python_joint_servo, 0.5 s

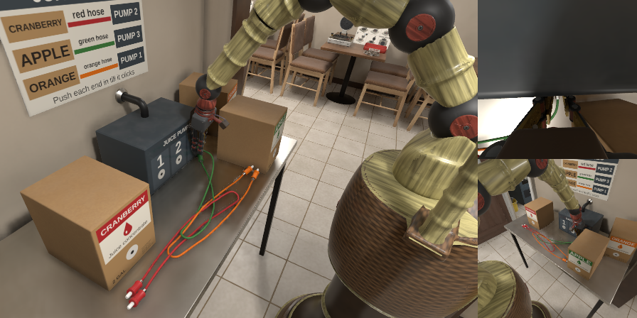R joints -15 43 25 76 -20 25 12, 729 145 69, 23 -9 -97, 32 -93 17, 19. Torso joints 362. Base. Camera 35 769 686, 51 -64 -58, -74 -67 9
arm.servo_j([-0.260, 0.757, 0.436, 1.320, -0.350, 0.443, 0.216])
arm.gripper.move(0.019)
torso.move(0.362)
base.move(0.000, 0.000, 0.000)

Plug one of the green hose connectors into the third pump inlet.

arm.servo_j([-0.258, 0.732, 0.455, 1.343, -0.377, 0.410, 0.244])
arm.gripper.move(0.000)
